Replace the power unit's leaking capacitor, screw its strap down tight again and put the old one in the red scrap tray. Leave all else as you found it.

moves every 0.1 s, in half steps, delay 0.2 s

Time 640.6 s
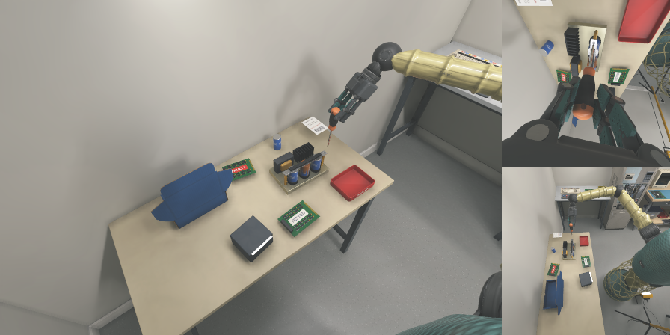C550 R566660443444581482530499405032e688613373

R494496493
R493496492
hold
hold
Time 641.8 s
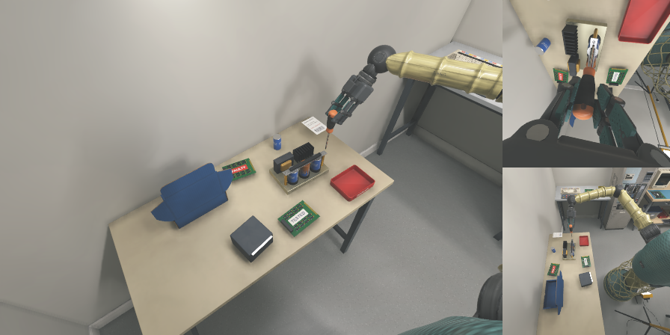C550 R564664444445580477535497406032e684612375

R498512495
hold
hold
hold
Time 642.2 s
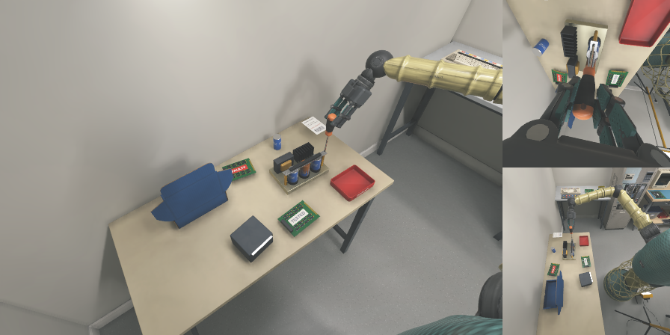C550 R564668444445580477535498406032e684612375

R500498500
R502488501
hold
R497494497
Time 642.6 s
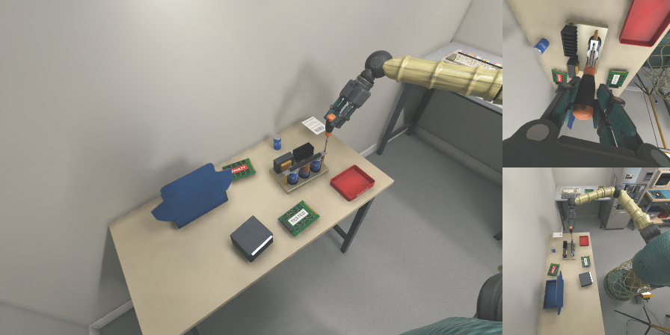C550 R564668444445580477535498407032e684612375

R496506494
R495514496
R495512496
hold
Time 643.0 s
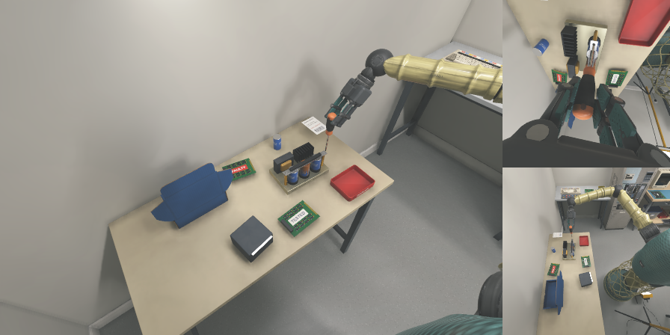C550 R564668444445580477535497407032e683612375

hold
hold
R500488500
R500474500
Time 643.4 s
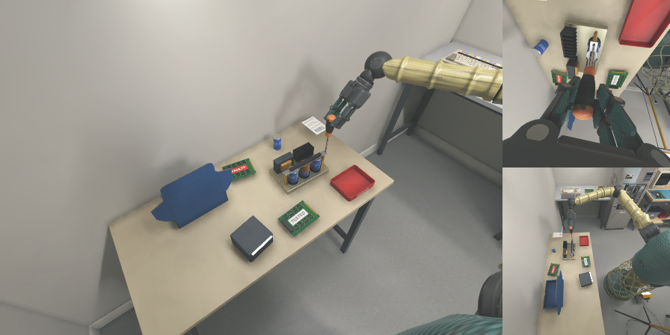C550 R564669444445581477535498406032e684612375

R499466497
R499466497
R500478500
hold
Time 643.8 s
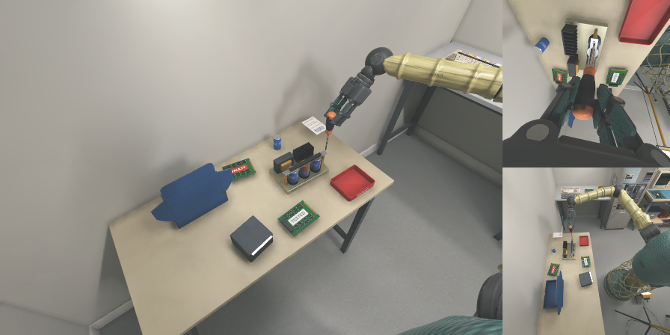C550 R564665443445580477535497406032e684611375

hold
hold
hold
hold
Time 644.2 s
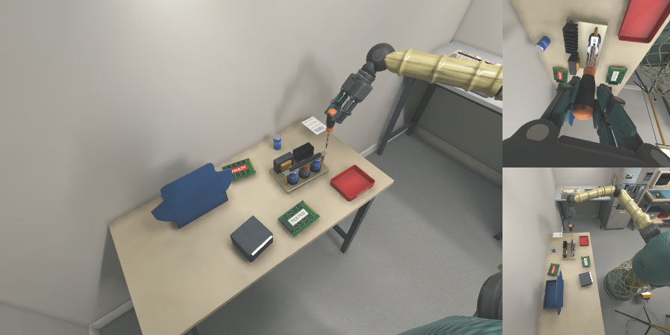C550 R564662444445580477535497407032e683611375

hold
R500498500
hold
hold
hold
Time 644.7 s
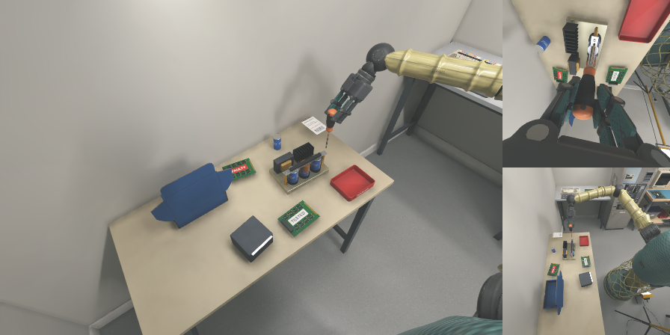C550 R564662444445580477535497407032e683611375

hold
R501506498501500503500
R502516496500500504500
R502520496
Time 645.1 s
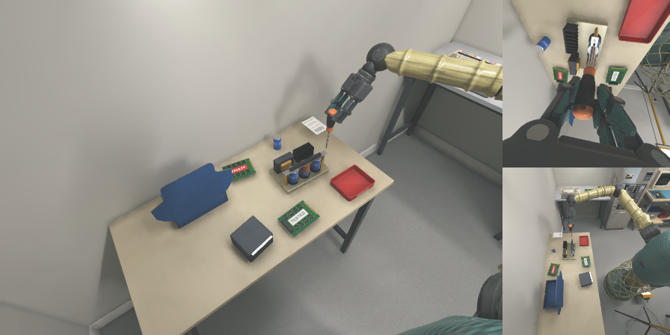C550 R564662444445580477535497407032e683611375

R498518499499500502500
R496520498
R497520497
R497512497
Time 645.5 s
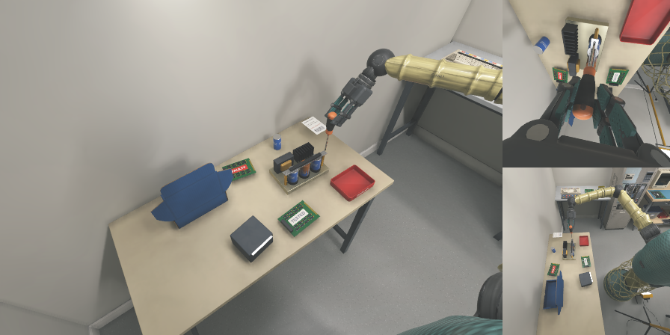C550 R564667444443579476535498407032e684613375

hold
hold
hold
R501496498
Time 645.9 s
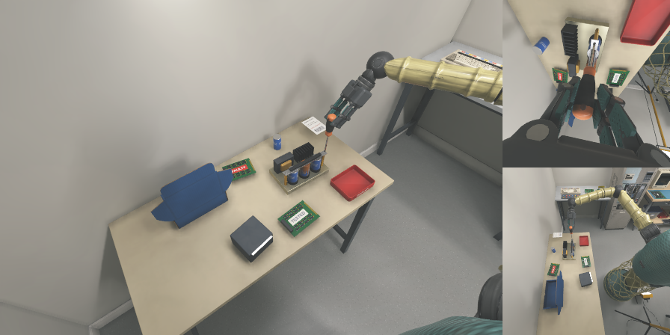C550 R564668444443579477535498406032e684613375

R501488498
R498486499e499504502
R495494497e499506502
R495508496e499504502
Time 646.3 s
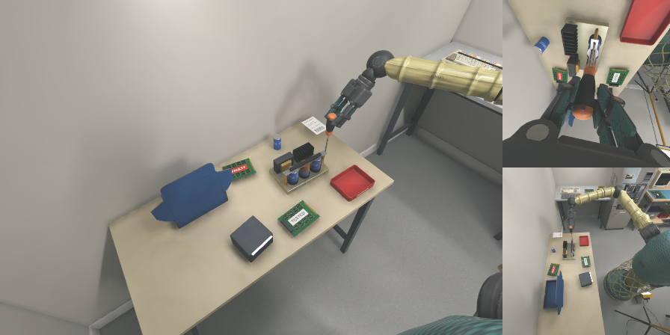C550 R564667444443579477535498406032e685613375

R495514496
R497510497
hold
hold
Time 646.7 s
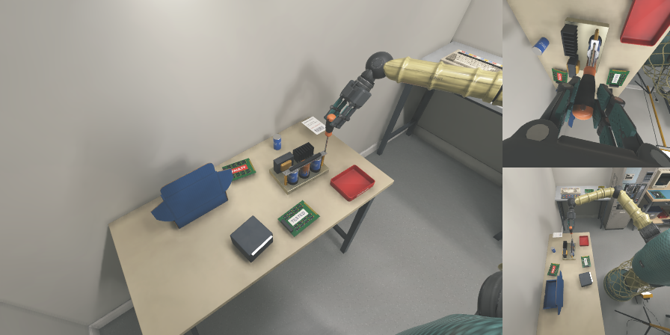C550 R564669444443579477535498407032e684614375

R499488497
R499474497
R499466497
R499466497
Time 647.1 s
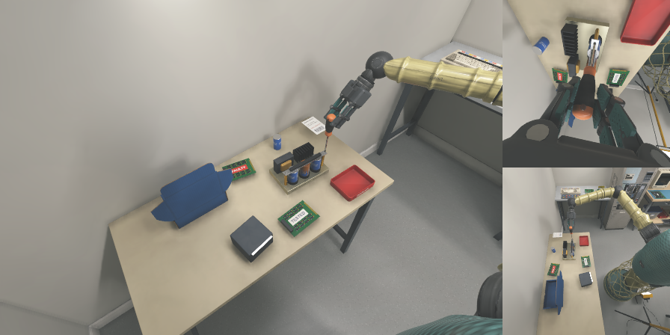C550 R564668444443579477535498406032e684614375

R498478499
hold
hold
hold
